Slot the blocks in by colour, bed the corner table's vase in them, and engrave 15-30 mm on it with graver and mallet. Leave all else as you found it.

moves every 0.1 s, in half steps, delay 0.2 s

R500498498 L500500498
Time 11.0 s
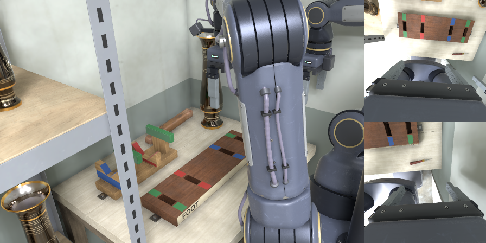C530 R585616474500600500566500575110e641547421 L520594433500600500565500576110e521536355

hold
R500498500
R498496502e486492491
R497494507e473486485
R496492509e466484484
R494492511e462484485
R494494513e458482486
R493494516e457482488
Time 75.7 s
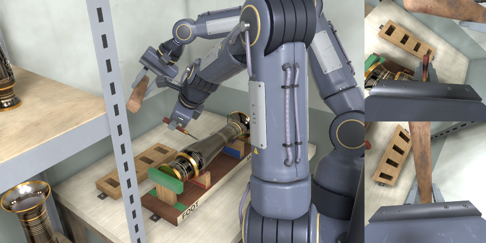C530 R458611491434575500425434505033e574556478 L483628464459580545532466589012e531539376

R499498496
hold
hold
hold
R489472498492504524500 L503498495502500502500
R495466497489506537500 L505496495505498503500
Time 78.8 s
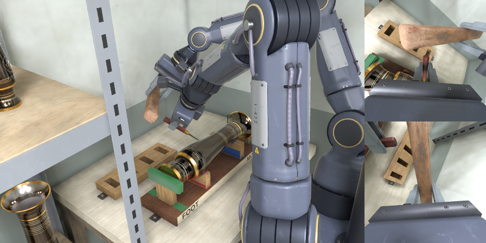C530 R468618490433574497426433504033e584554480 L483628464458578546532465588012e533539376

R458466496
hold
hold
R502496498
hold
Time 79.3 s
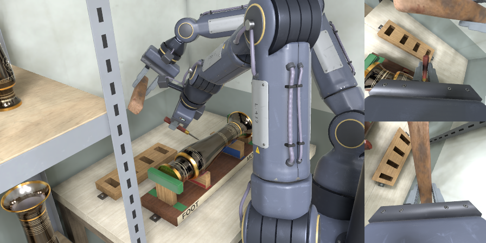C530 R459610491432574497426432504033e575556480 L483628464458578546532465588012e533539376

R502488498494508499500
R506468499483522495500
R515452501472536491500
R525450505466546490500
R534458510464550493500
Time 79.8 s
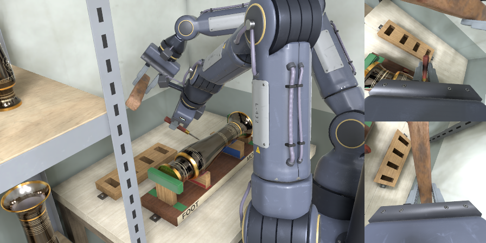C530 R459608491433574497426434513033e575555478 L484628464458578546532465588012e533539376

R542472514466552492500
R546488517466554494500
R546498517469556496500
R544506518469556496500
R542510518469556498500
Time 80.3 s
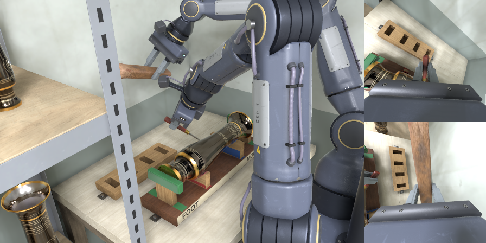C530 R468599494439579503440451564033e580549472 L484628464458578546532465588012e533539376

R540516519469558500500
R536516519472556501500
R532520520472556501500
R531520520472558501500
R528524519472558501500
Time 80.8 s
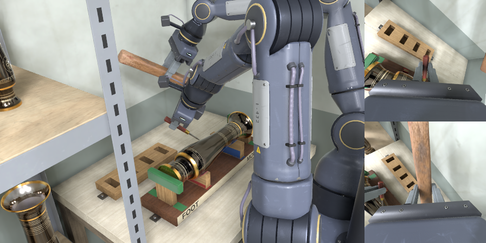C530 R479603500444582511483475595033e586545467 L484628464458578546532465588012e533539376

R524524520474556503500
R523524522474556505500
R521526522473558505500
R518528521472558503500
R514528520474558503500
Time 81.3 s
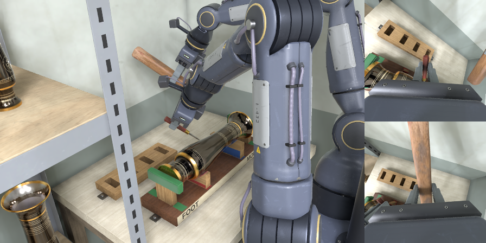C530 R486609505449584518531498595033e586544464 L484628464458578546532465588012e533539376

R508528521474558503500
R506530521474560503500
R504532522474558503500 L498494500
R500532520476558503500 L493484507
R496532521476558503500 L493468507501496504500
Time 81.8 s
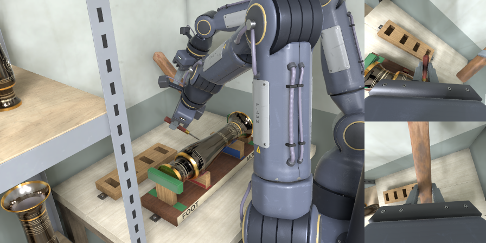C530 R489618513459589522579522558033e580545463 L484628464458578546532465588012e533539376

R492532520478558500500 L500454500500488510500
R491532518477558498500 L524454487500480510500
R489532516477558498500 L555468471502476502500
R485534517477560496500 L569484466504476489500
R483536518478558494500 L559494470504482477500
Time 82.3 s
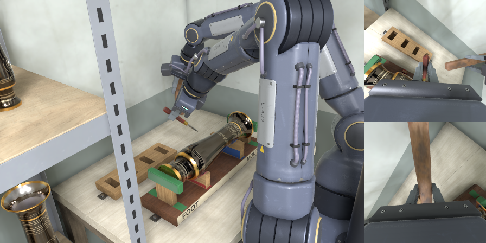C530 R488628518471593520596529502033e568550465 L484619465451576542527467591012e538538375

R475542519480556492500 L550498474504488467500
R469550520480554490500 L548500474505492462500
R463562520482540489500 L544498473504492469500
R459578520484520489500 L539498470501492475500
R465578517486504493500 L528498476501494484500
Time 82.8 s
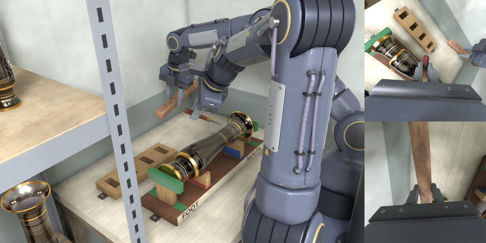C530 R482639524486598512583518448033e550564469 L500617457462584538505461592012e538536365

R478574511493500495500 L514500487
R489548504498500500500
R496520499
hold
hold
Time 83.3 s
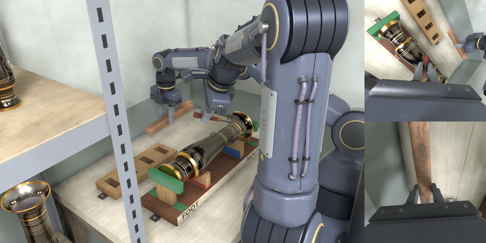C530 R475658528494600502579506439033e538587477 L505617453472588538496459591012e535535359

L500498498
R502496498500500498500
R502498498
R506512497502502498500
R507522496502502498500
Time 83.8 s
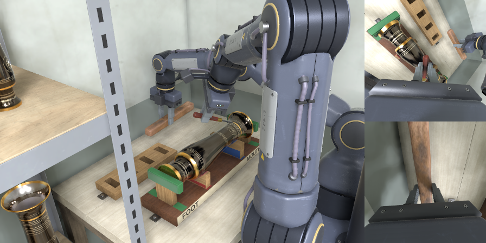C530 R474659528494600502579506439033e538587477 L505617453472588538496460591012e535535359

R506528497
R504528497
R502522498
R502514498
hold
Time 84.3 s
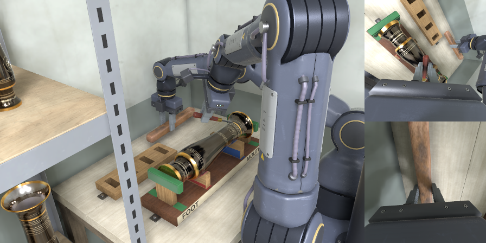C530 R475666527495600502579505438033e537589477 L505617453472588538496460591012e535535359

hold
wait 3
R504496497
hold
hold
hold
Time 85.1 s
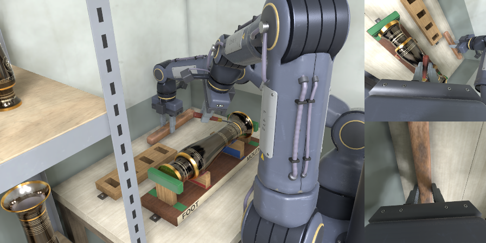C530 R475668527495600502579505438033e537589478 L505617453472588538496460591012e535535359

R502498500500500500521
hold
hold
hold
hold
hold
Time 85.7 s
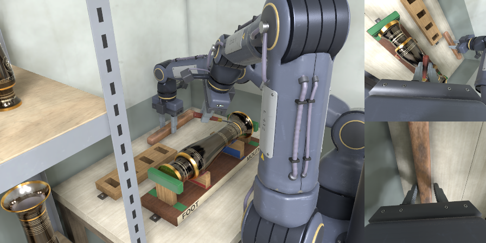C530 R475668528495600502579505438044e537589478 L505617453472588538496460591012e535535359

R500484498
R500456498
R510430488498502502500
R525416473494504509500
R538414464487504517500
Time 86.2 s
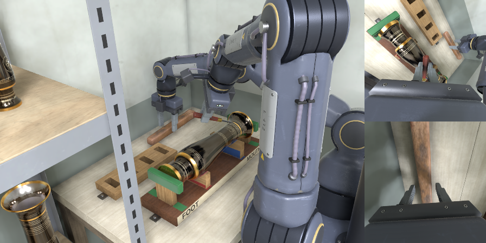C530 R475665528495600502579505438054e537588477 L505617453472588538496460591012e535535359

R547424468482504522500
R552436475479506527500 L516506501500496498500
R557442479475508529500 L542520504499492494500
R568444481477508529500 L568532513500486488500
R578444485479506527500 L584542522501480484500
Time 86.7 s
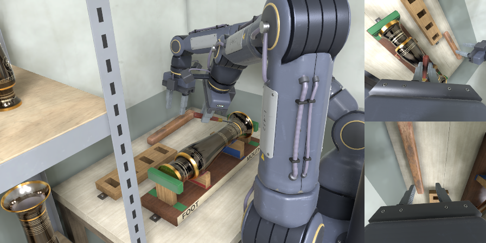C530 R483645521481598492575509435054e554566476 L506617453472588538495459591012e536536360

R591446484485504517500 L592544531502476481500
R597454483495500505500 L591544537502474481500
R598460479506496491500 L587544540500472478500
R597468475516494478500 L581542541497472476500
R589474466521494471500 L579542537495472474500
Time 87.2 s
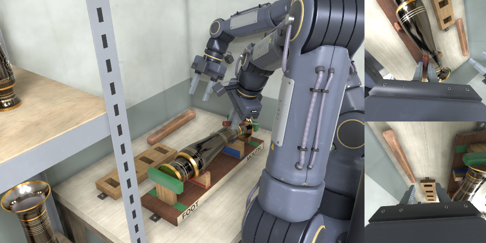C530 R507630516460589478569514429054e580551475 L528629460478592533472462588012e548539372

R575482457522494469500 L578542534493476475500
R555488440524492467500 L577546530489476474500
R534494422522492469500 L572550525487478474500
R512496416519494474500 L573558518487478474500
R494498428513496485500 L571568510485478474500
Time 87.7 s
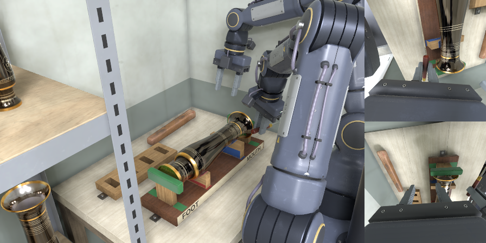C530 R528624506482598493576509435054e594542461 L549641470492597523444477580012e556547388

R488500447507498493500 L560572504486480478500
L541564500491484485500
L522546496496490491500
R499498496 L507518495
hold
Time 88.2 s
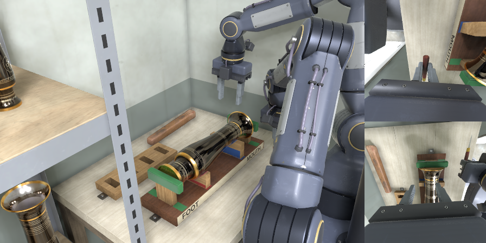C530 R528624491495600503578506438054e597540455 L566659474508599510427499569012e559557402

L500498498
hold
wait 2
L497496496
hold
hold
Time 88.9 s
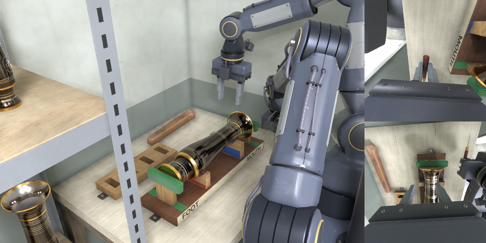C530 R528624491495600503578506438054e596540455 L567662474510599510426501568012e559558404

hold
L502514498498498500500
L504528497
L502534498
L500530498
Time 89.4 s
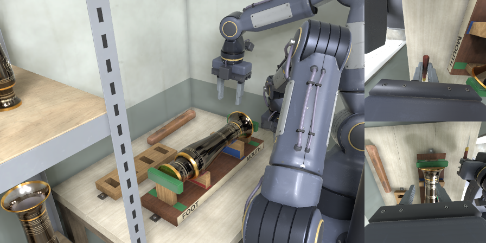C530 R528624491495600503578506438054e596540455 L566662473510599510426501568012e559559404

L500522498
L502514498
L502508498
hold
hold
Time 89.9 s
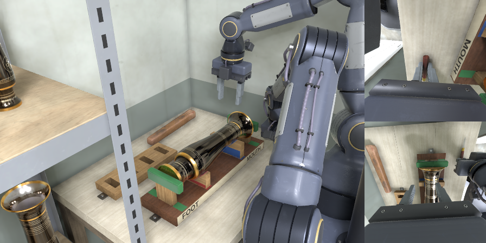C530 R528624491495600503578506438054e596540455 L567670473510599509426501567012e560562408

L500498498500500500517
hold
hold
hold
hold
hold
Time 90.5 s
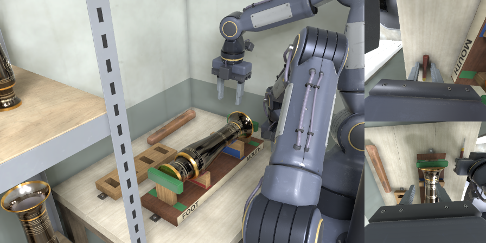C530 R528624491495600503578506438054e596540455 L567670474510599509426501567029e560562408

L501494496
L499470496
L494444491498502500500
L479428476
L466428462498502500500
L471434469500500500500
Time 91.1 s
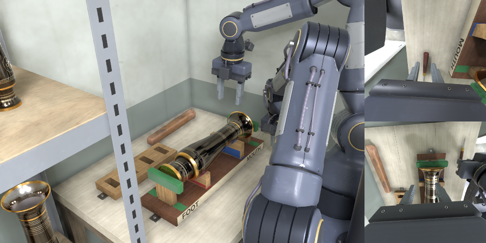C530 R528624491495600503578506438054e596540455 L566664473510599508426502567029e559559405

L486446482502498500500
L495468493502498500500
hold
hold
hold
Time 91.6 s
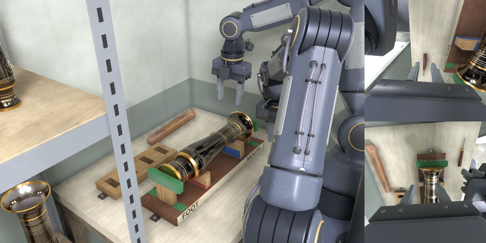C530 R528624491495600503579506438054e596540455 L561649467510599509426502567029e554550395

hold
hold
hold
hold
hold
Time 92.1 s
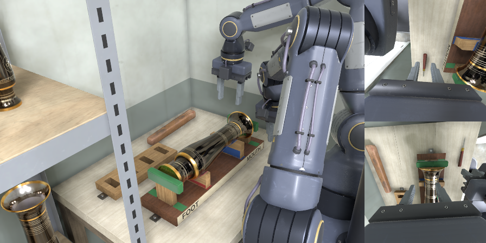C530 R528624491495600503578506438054e596540455 L561649467510599509426502567029e554550395

hold
hold
hold
hold
hold
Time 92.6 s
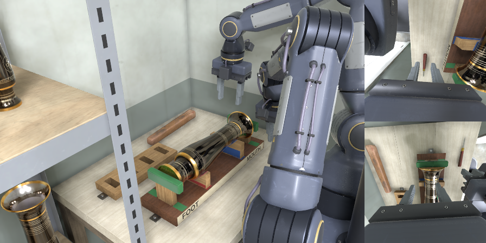C530 R528624491495600503578506438054e596540455 L561649467510599509426502567029e554550395

done
